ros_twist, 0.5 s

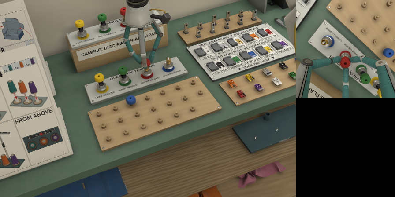R 247 -732 56, 0 0 -100, 94 34 0, 22, tips 0 -18 199, 14 10 199, -14 8 199. Base. Camera 368 112 732, -10 -71 -70, -97 22 -9

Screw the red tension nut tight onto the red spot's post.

twist: {linear: {x: 0.000, y: 0.000, z: -0.001}, angular: {x: 0.00, y: 0.01, z: -1.07}}
gripper: {position: 0.007}
thumb: {thumb_x: 0.000, thumb_y: 0.000, thumb_z: 0.000}
index: {index_x: 0.003, index_y: 0.000, index_z: 0.001}
middle: {middle_x: 0.000, middle_y: 0.000, middle_z: 0.000}
cmd_vel: {linear: {x: 0.000, y: 0.000}, angular: {z: 0.000}}
